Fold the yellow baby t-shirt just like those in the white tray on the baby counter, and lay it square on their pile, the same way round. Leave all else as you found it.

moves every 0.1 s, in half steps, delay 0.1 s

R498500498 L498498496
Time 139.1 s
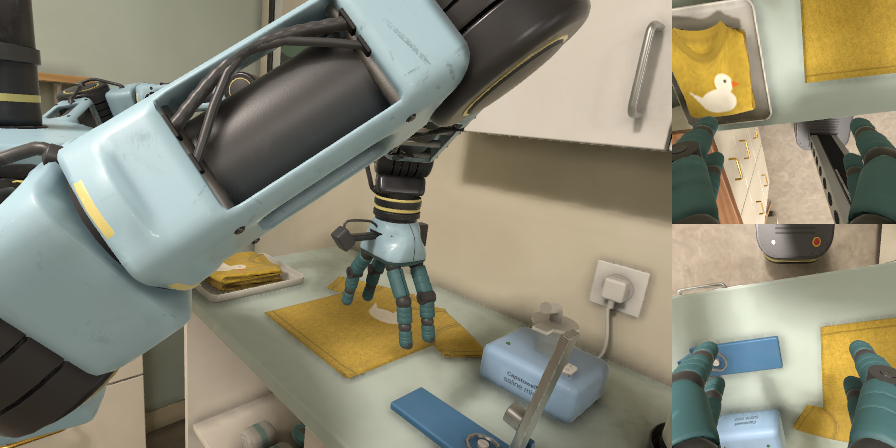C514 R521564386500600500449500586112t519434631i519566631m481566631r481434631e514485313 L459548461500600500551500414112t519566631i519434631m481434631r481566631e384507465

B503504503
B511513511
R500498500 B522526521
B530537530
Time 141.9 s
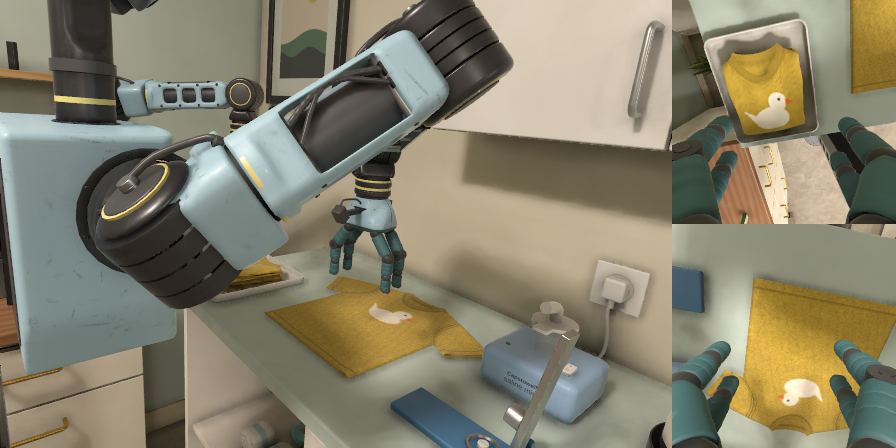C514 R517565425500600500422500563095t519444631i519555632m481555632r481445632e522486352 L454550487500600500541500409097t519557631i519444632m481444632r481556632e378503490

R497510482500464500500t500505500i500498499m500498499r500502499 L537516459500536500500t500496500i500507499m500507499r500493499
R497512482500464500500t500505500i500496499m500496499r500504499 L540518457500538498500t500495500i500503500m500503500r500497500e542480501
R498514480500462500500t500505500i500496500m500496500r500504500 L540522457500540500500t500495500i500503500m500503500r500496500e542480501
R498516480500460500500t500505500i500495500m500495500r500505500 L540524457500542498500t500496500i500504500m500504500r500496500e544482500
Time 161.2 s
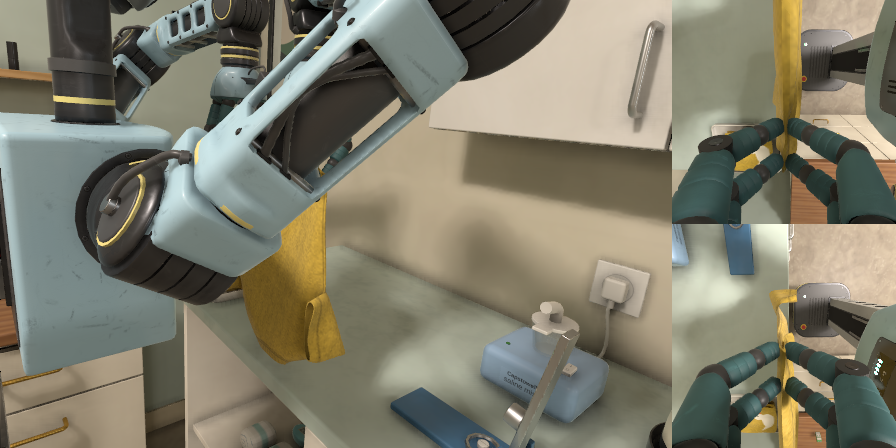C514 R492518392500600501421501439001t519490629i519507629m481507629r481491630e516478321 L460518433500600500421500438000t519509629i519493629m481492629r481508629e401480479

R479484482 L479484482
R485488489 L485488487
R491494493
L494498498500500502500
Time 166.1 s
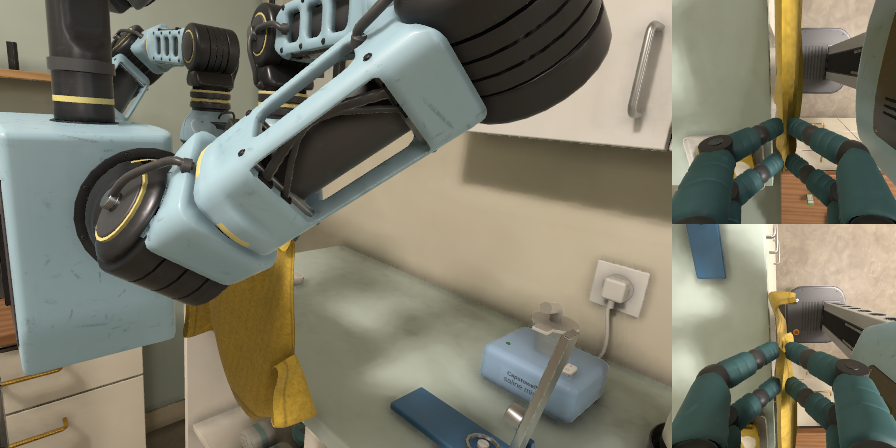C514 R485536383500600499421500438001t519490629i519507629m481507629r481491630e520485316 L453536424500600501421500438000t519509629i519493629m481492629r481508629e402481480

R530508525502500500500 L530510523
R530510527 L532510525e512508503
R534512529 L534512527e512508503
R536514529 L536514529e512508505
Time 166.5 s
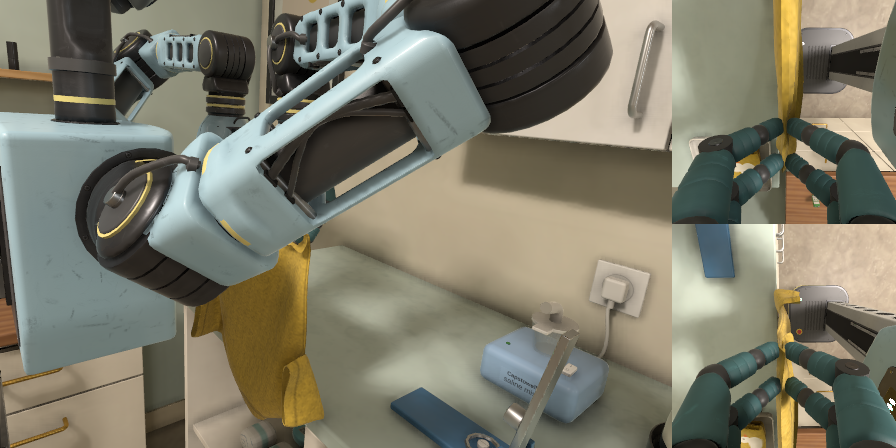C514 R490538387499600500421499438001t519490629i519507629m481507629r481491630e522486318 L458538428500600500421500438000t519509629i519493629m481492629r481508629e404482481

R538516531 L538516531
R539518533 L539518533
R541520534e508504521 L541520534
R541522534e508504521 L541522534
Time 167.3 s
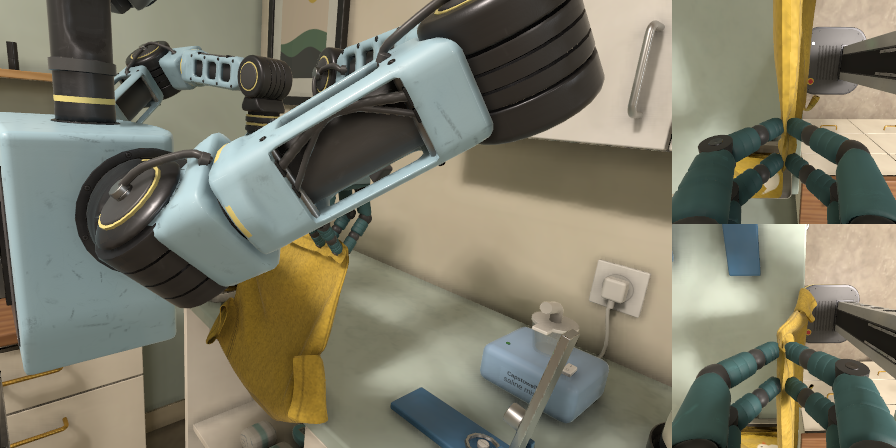C514 R504545398499600500421499438001t519490629i519507629m481507629r481491630e525488325 L472545438500600500421500438000t519509629i519493629m481492629r481508629e410487483

R545536536 L543536536
R545540536 L543538534500502498500
R543542536 L543542536e526518502
R543544534 L543544536
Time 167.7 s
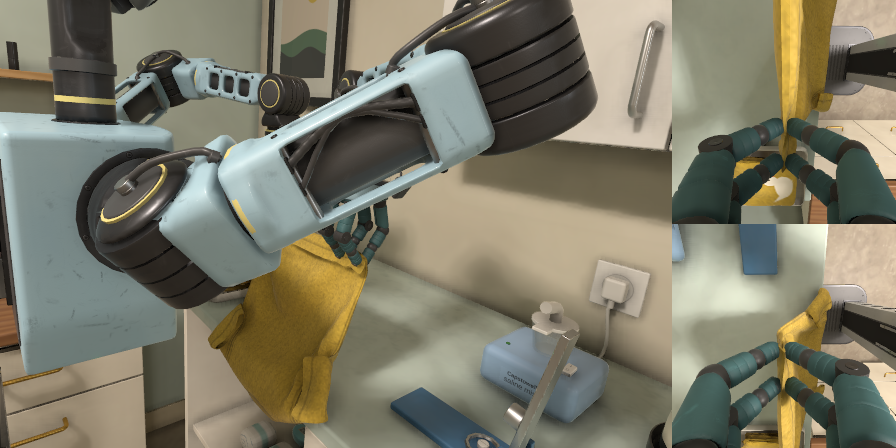C514 R511551404499600500421499438001t519490629i519507629m481507629r481491630e527491329 L479551444500600500421500439000t519509629i519493629m481492629r481508629e414490484

R541546534 L543546536
R541546534 L543546534
R541548534e509516533 L541548534
R541548534e507516533 L542548532
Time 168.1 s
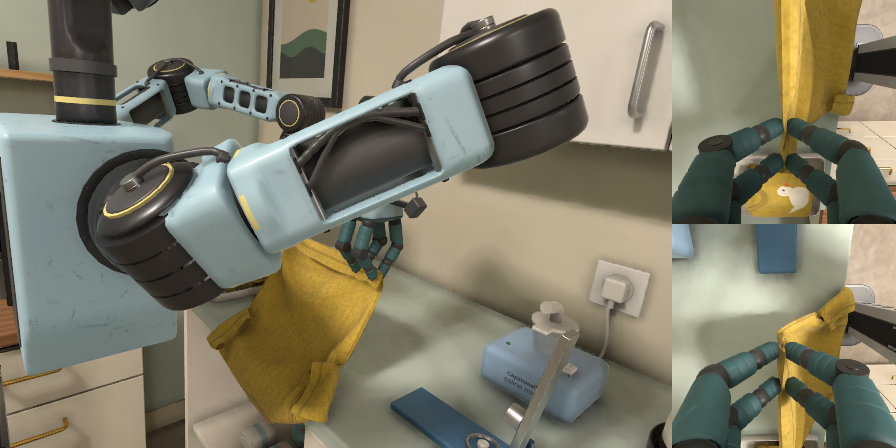C514 R517557409499600500421499438001t519490629i519507629m481507629r481491630e529493333 L486557449500600500421500439000t519509629i519493629m481492629r481508629e418492484

R539548533e507516533 L540548531
R538548531 L538548531
R536548529 L536548529
R536548529 L534548529
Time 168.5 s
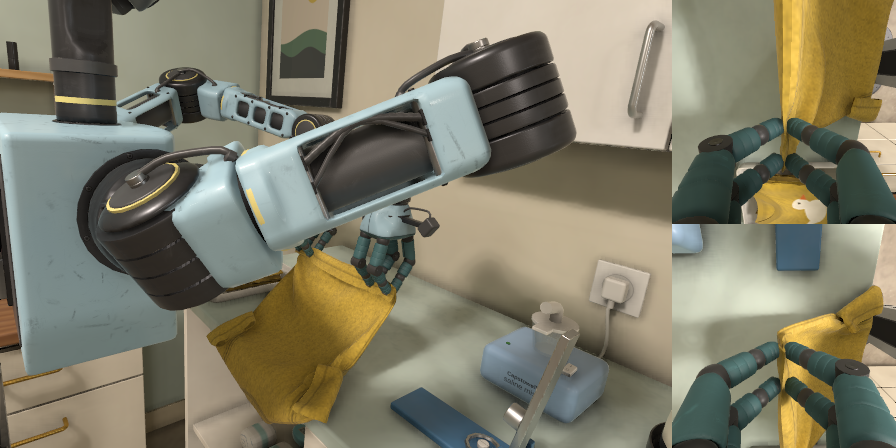C514 R524565414499600500421499438001t519490629i519507629m481507629r481491630e530496338 L492565454500600500421500439000t519509629i519493629m481492629r481508629e422496484

R534548527 L534548527
R532546527 L532546527
R530544525 L530544525
R528544522 L528544524e529522492
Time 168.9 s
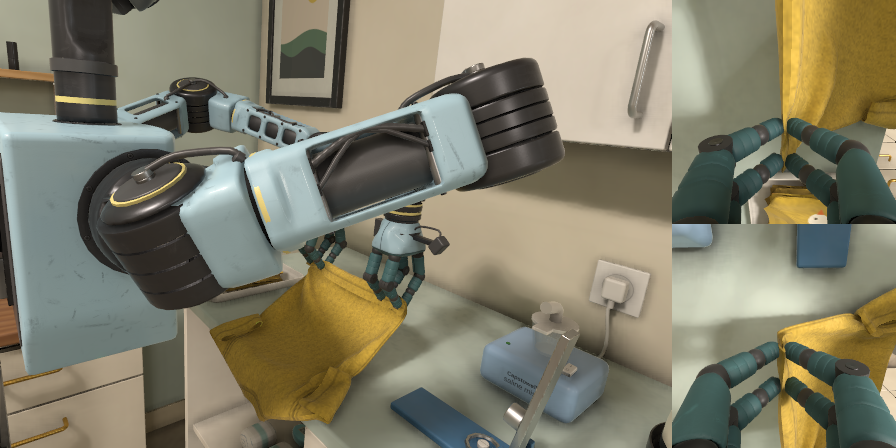C514 R530573418499600500421499438001t519490629i519507629m481507629r481491630e531500343 L498573459500600500421500439000t519509629i519493629m481492629r481508629e427501484

R528542522 L528542522
R526542522 L526542520
R524540520 L524540520
R521538518 L521538518
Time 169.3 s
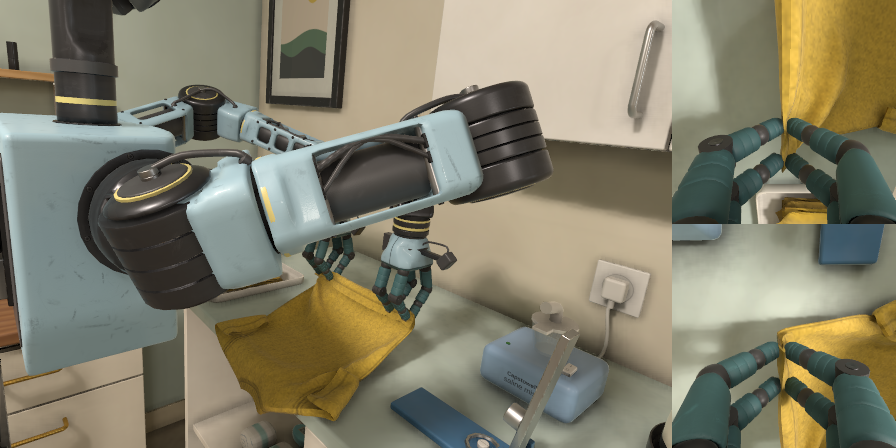C514 R534580422499600500421499438001t519490629i519507629m481507629r481491630e532504348 L503580462500600500421500439000t519509629i519493629m481492629r481508629e431504483

R519536516 L519534516
R517532513 L517532513
R515530511 L515530511
R513526509 L513526511
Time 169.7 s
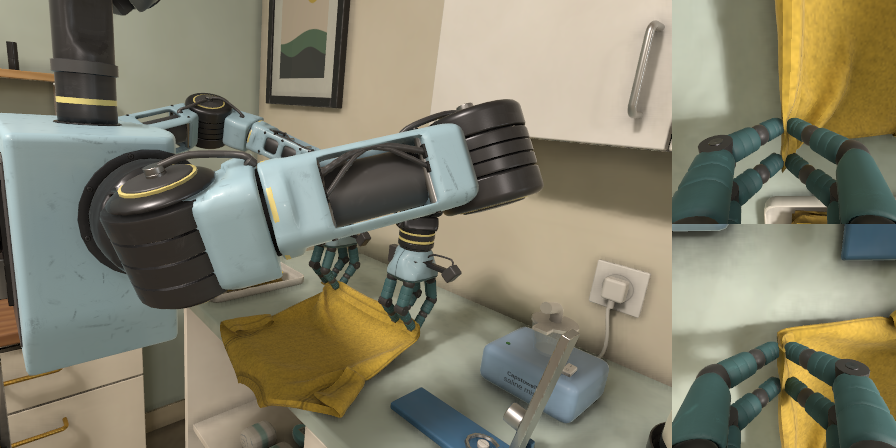C514 R538585425499600500422500438001t519490629i519507629m481507629r481491630e533507351 L506585465500600500421500439000t519509629i519493629m481492629r481508629e434508482

R509518507 L507518507
hold
hold
hold
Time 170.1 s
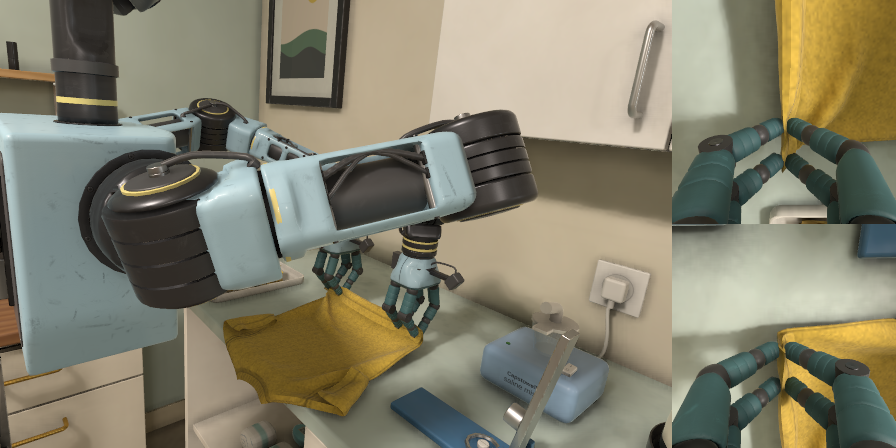C514 R539588426500600500421500438001t519490629i519507629m481507629r481491630e533510353 L508589466500600500421500439000t519509629i519493629m481492629r481508629e436511482

L498498500
hold
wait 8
R500500500 L502502502
R504502502500502500500 L506504504
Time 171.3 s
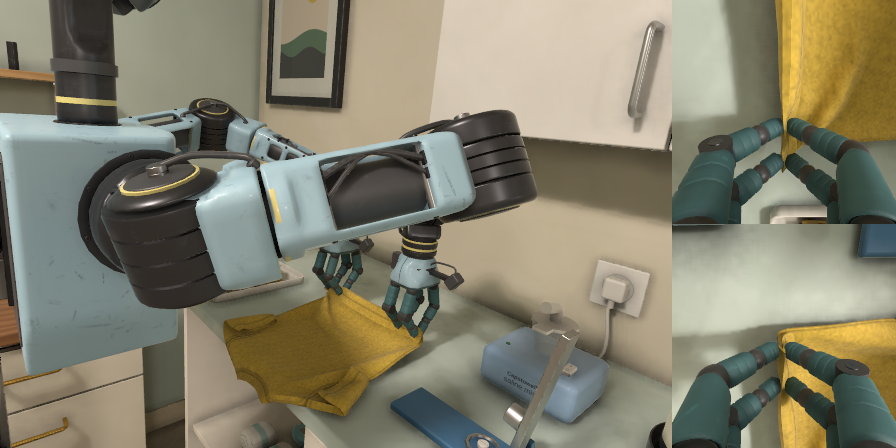C514 R539588426500600500421500438001t519490629i519507629m481507629r481491630e533510353 L508588466500600500421501439000t519509629i519493629m481492629r481508629e436511482

R507506507 L511506509
R511508509 L515508513
R515508509502502500500 L517510515498502500500
R515510509502504498500 L519510516
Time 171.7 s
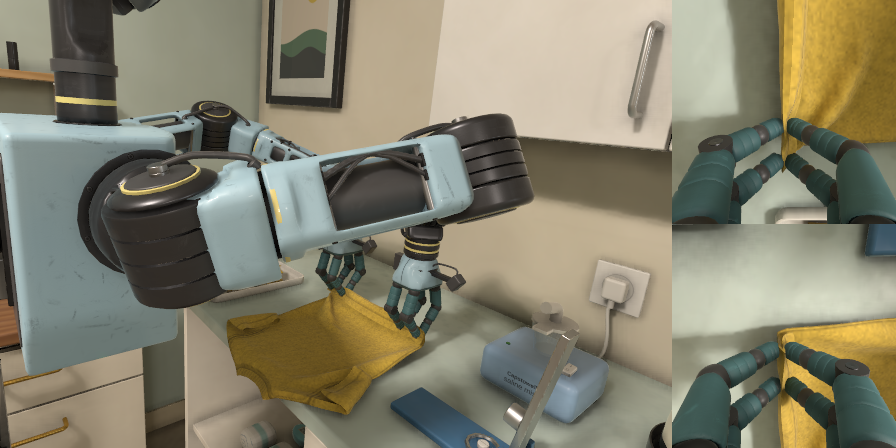C514 R541590427500600500421500439001t519490629i519507629m481507629r481491630e532511355 L510590468500600500421500439000t519509629i519493629m481492629r481508629e437513481

R515510509 L521510516500502500500
R515510511 L521510516500502500500
R515510511500502500500 L519510516
R513510509500502500500 L517508517
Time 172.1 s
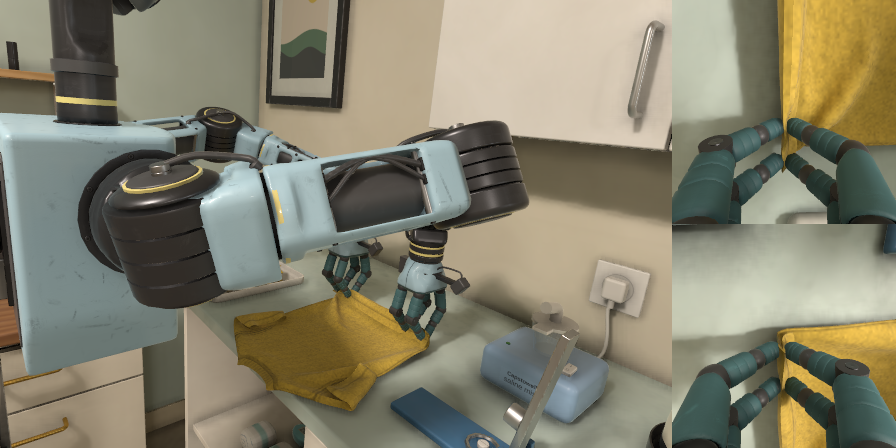C514 R544591429500600501420501440001t519490629i519507629m481507629r481491630e532512356 L513591470500600500420500440000t519509629i519493629m481492629r481508629e440515480

R511508507 L515508515500502500500
R509506507500502498500 L513506511
L507504507
hold
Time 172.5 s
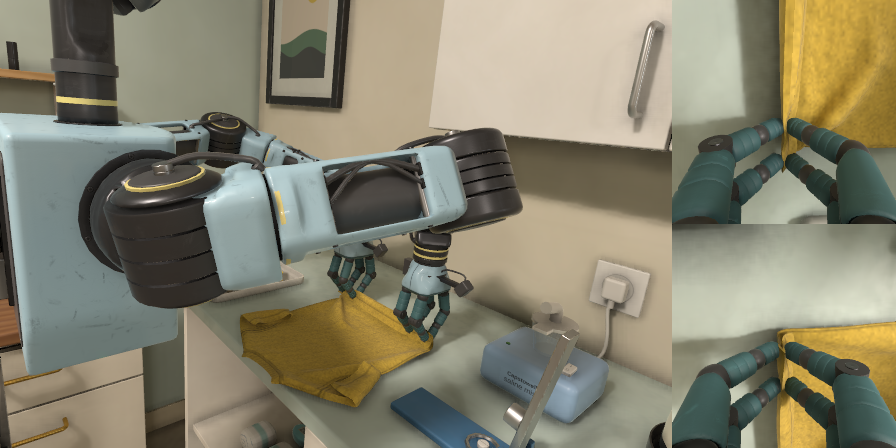C514 R546593431500600501419500441001t519490629i519507629m481507629r481491630e532514358 L516593473499600499420499441000t519509629i519493629m481492629r481508629e442518478

R500500500
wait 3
R498500498500500502500t500520489i500471480m500470480r500531480 Lt500480488i500529480m500529480r500470480
Rt500510495i500485492m500485491r500517491 L498498498502502498500t500491496i500514492m500515492r500484492
Rt500497500i500504500m500503500r500499499 Lt500504500i500496500m500497500r500502500e502494496
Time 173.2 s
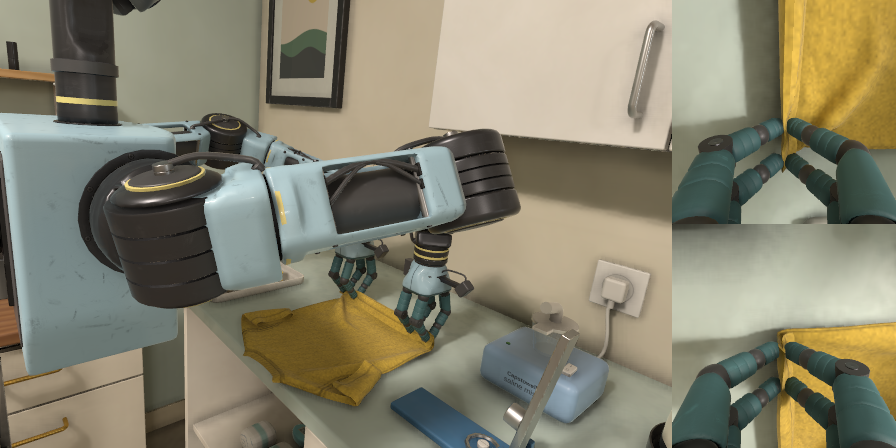C514 R546593431500600501419501441001t519490629i519507629m481507629r481491630e532514359 L517593473500600499419499441000t519509629i519493629m481492629r481508629e442518478

Rt500492502i500511502m500511502r500491502 Lt500509502i500489502m500490502r500509502
Rt500491502i500512502m500512502r500490502 L496500498500500500500t500510502i500488503m500489502r500511503
Rt500494502 Lm500490502r500510502
Ri500504501m500504501r500497501 L498498500t500502501i500496501m500496501r500504501
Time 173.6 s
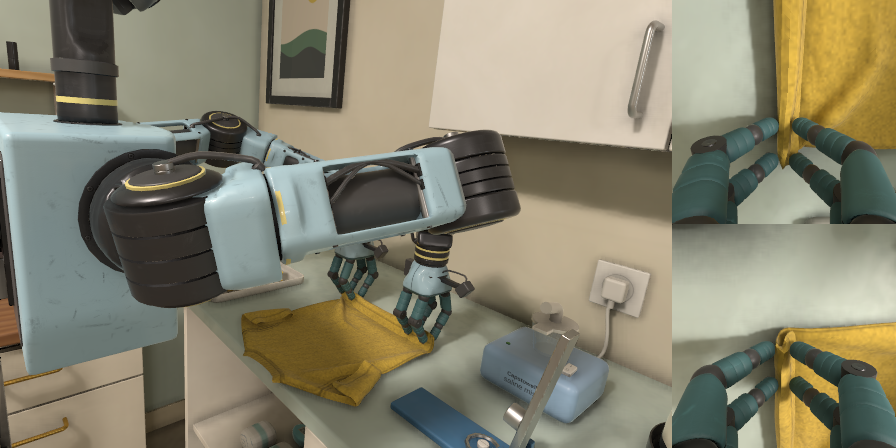C514 R546593431500600501419500441015t519483631i519515630m481515630r481485631e532514359 L517593473500600500419500441015t519516631i519485630m481485630r481515630e442517477

Rt500497500i500504500m500503500r500496500 L498498500t500503500i500496500m500496500r500504500
Rr500497500 Lt500502500m500498500r500502500
Ri500502500 Li500498500
hold
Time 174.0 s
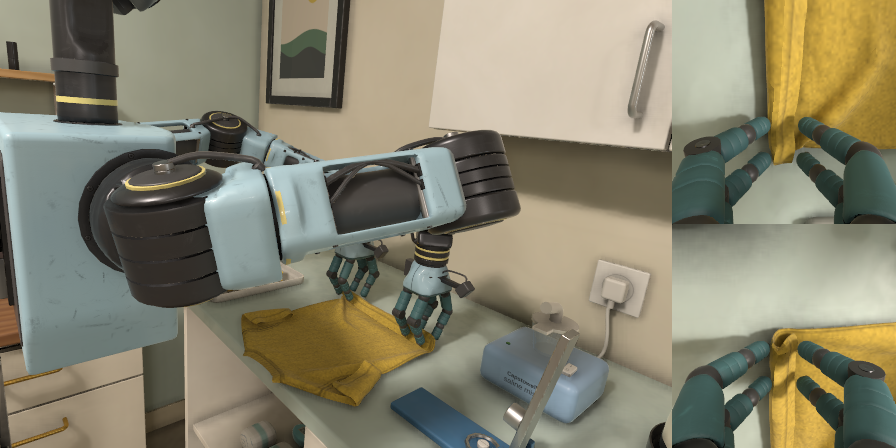C514 R546593431500600501419500441026t519479631i519521631m481520631r481479631e532514359 L517593473500600500419500441026t519521631i519479631m481479631r481521631e442517477

Rt500497500i500503500m500504500r500497500 Lt500503500i500497500m500497500r500503500
R502500502 L502500502
R507500507t500495500i500506500m500506500r500495500 L506500504t500505500i500495500m500495500r500505500
R513502511500500498500 L511502509502500498500t500504500i500496500m500495500r500504500
R519504514t500496500i500505500m500505500r500495500 L515504513502500496500t500505500i500495500m500495500r500505500
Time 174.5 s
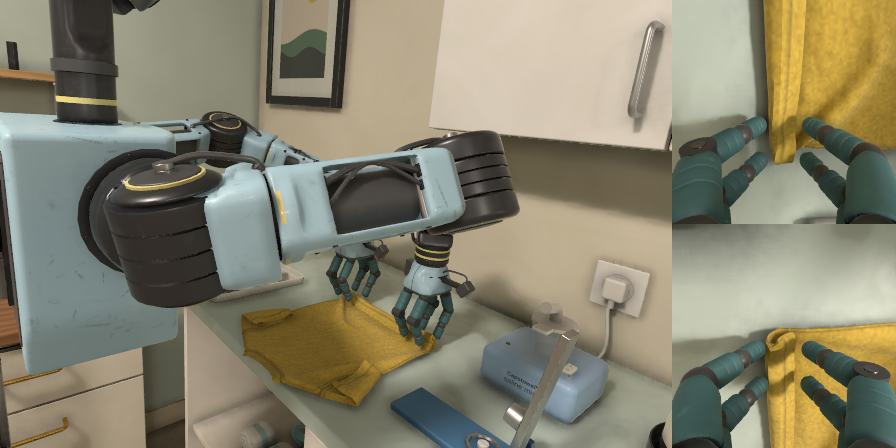C514 R547593431500600500419500441032t519475631i519524631m481524631r481476631e532515359 L517593473500600500419500441032t519524631i519476631m481476631r481524631e443517477

R523506518502500496500t500497500 L521506518504500494500m500496500
R526506522504500494500t500497500i500503500m500503500r500497500 L522508520504500494500t500503500i500496500m500497500r500504500
R530506525507500493500 L526506522505500492500
R532506527507500491500 L530506525507500493500
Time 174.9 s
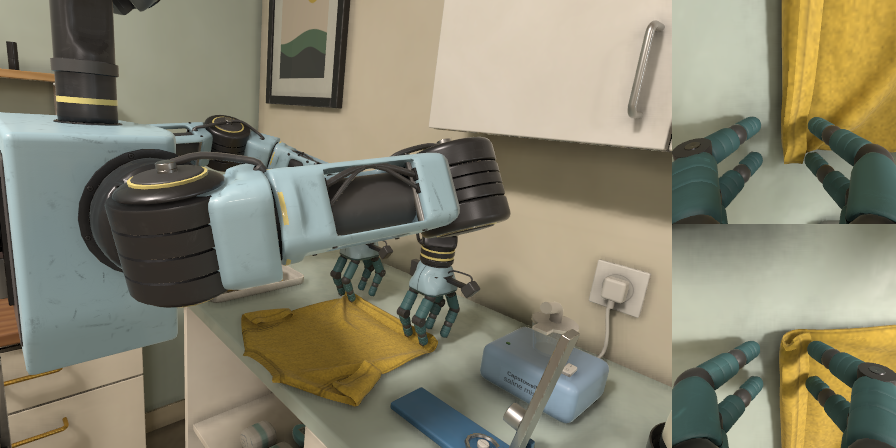C514 R551594434501600501419502441042t519471631i519529631m481529631r481471631e531517363 L521594477502600502419503441042t519529631i519471631m481471631r481529631e445520475

R534502527509500489500 L532504525507500491500
R534500527509500489500 L532500525509500489500
R532494527509500489500 L530494525509500489500
R530486525509500489500 L526486522509500489500
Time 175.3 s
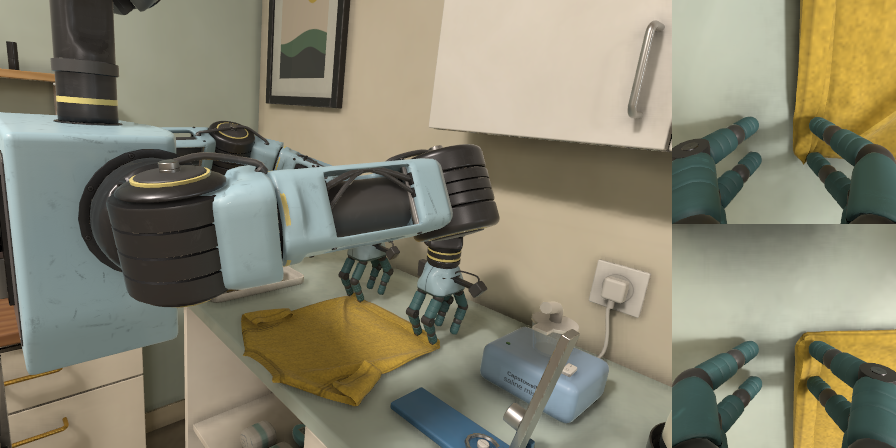C514 R556595438506600505419508441043t519470631i519530631m481530631r481471631e530518365 L526595480506600505419508441044t519530631i519470631m481471631r481530631e447522473

R526472520509500489500 L520474520509500489500
R521464516509500491500 L515464513509500491500
R511468509 L509468509507500493500
R504480504
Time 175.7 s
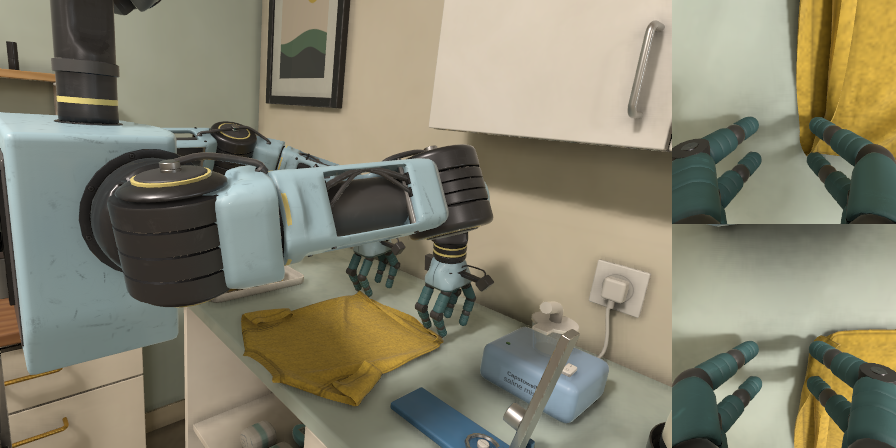C514 R561592442511599509420515442043t519470631i519530631m481530631r481471631e529518367 L530592484512599509420515442044t519530631i519470631m481471631r481530631e448521472

L500490500
R498496500500500498500
hold
hold
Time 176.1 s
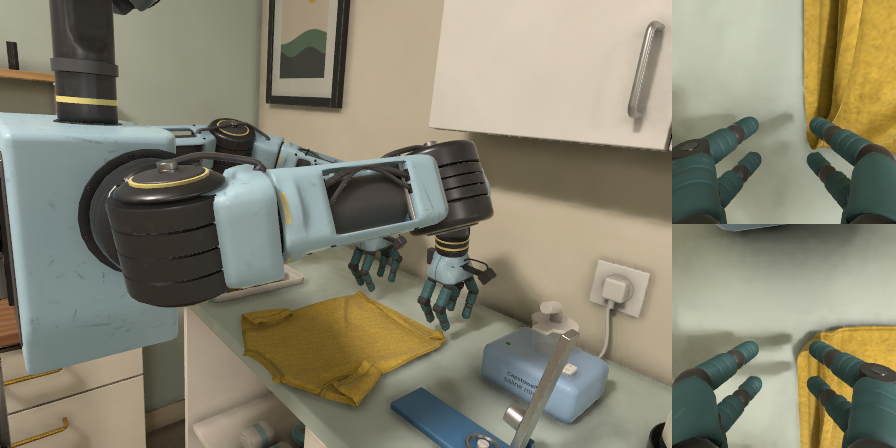C514 R562590443513599511420517442043t519470631i519530631m481530631r481471631e529517367 L531590484514598511420518442044t519530631i519470631m481471631r481530631e448520472

hold
hold
hold
R487498491500500498500 L487498487500498498500e496488506
R475498486502498496500 L476498476502496496500
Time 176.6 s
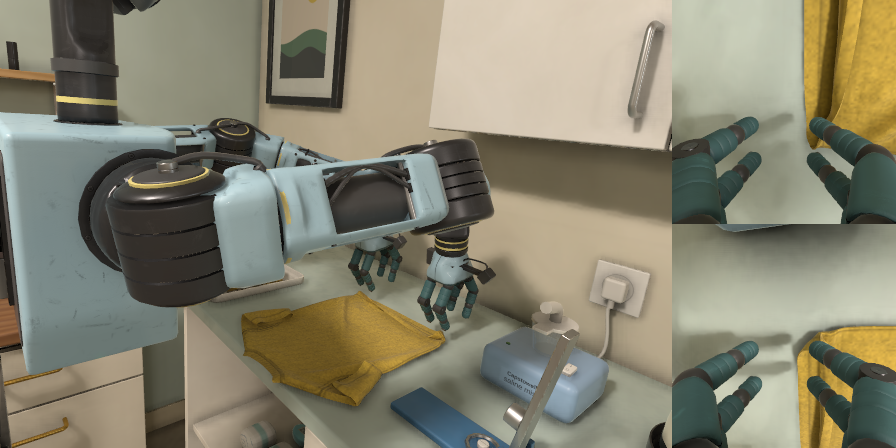C514 R562590443513599511420517442043t519470631i519530631m481530631r481471631e529517366 L531590484514598511420518442044t519530631i519470631m481471631r481530631e448520472

R467498481502496494500 L469498467
R463498481502494494500e506476478 L467498463502496496500
R463500483502496494500 L473500464502496496500
R465504487502496496500 L479504464502496496500
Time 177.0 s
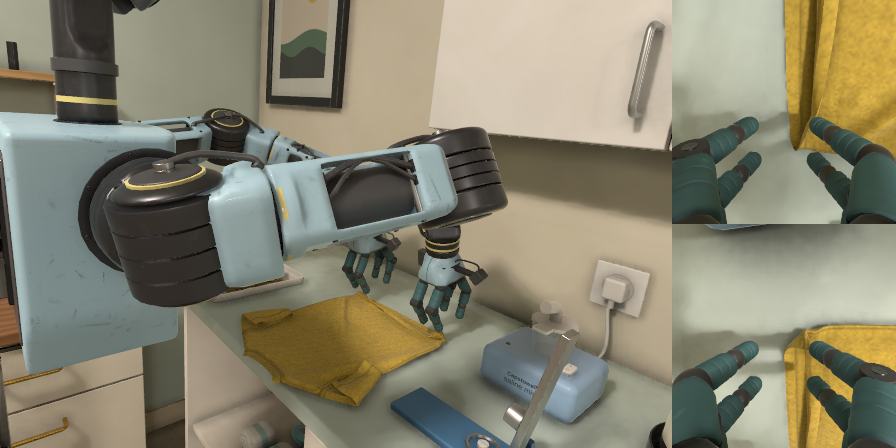C514 R557589440516598513422521441043t519470631i519530631m481530631r481471631e530513362 L526590479516598513422521441044t519530631i519470631m481471631r481530631e443515476

R465508491502498496500 L485508465502498496500
R464512493 L489512463502498496500
R470516496502500496500 L493516467
R476518496 L496518474502500496500
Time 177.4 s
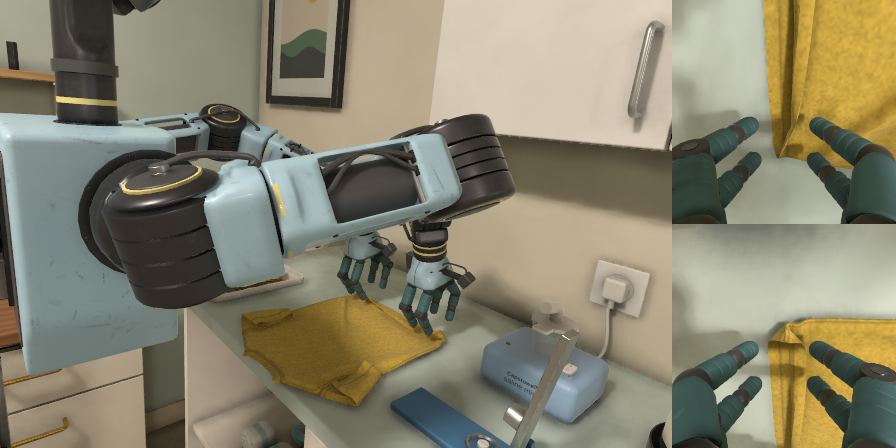C514 R552591439518597514423523440043t519470631i519530631m481530631r481471631e530511360 L525591474518597514423523440044t519530631i519470631m481471631r481530631e442513477

R486518499502500498500 L497518484
R492516501 L501516492e509504493
R500514504 L502514498
R504510504 L504510502
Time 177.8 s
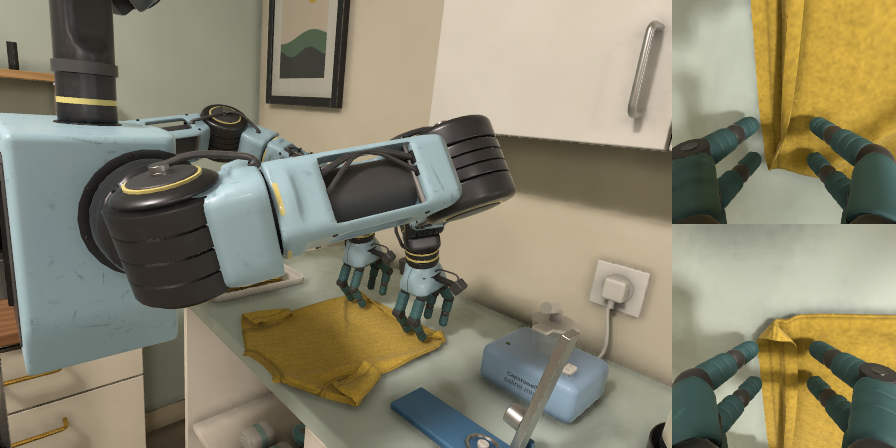C514 R550594439519597515423524440043t519470631i519530631m481530631r481471631e530511360 L525594472519597515424524440044t519530631i519470631m481471631r481530631e443514476

R506506504 L505506506
R507502507 L507502509
R511500509 L511500511
R513500511 L513500511
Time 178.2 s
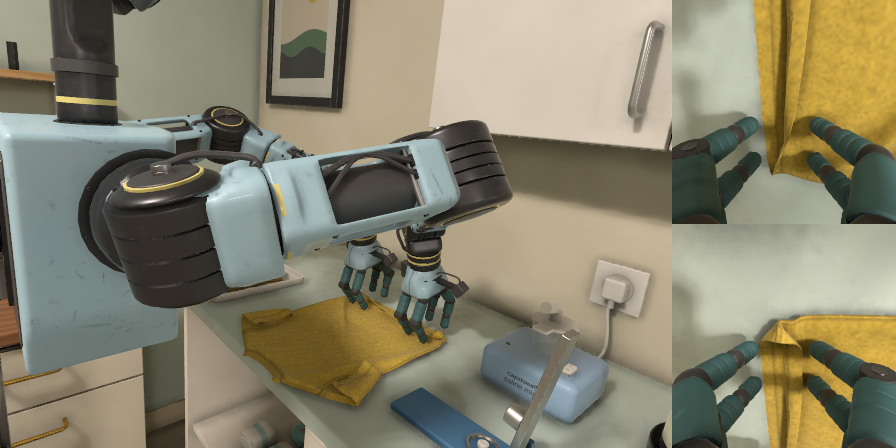C514 R552595441519597515423524440043t519470631i519530631m481530631r481471631e530513362 L526595473519597515424524440044t519530631i519470631m481471631r481530631e444515475

R517500513 L517500513
R517498513 L517500513
R519498514 L517500513
R517498513 L517498513
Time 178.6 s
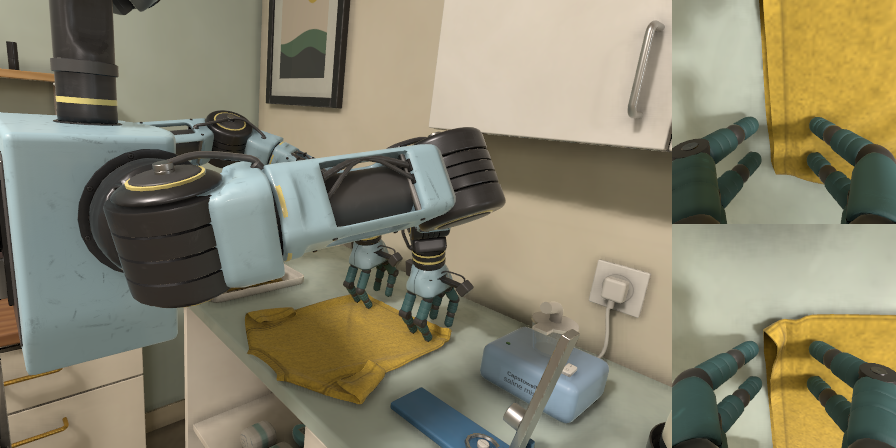C514 R555595443519597515423524440043t519470631i519530631m481530631r481471631e530515364 L529595475519597515424524440044t519530631i519470631m481471631r481530631e446517474

R517500513 L517498513
R517498513 L517498513
R515498513 L515500515
R515498513 L515498515
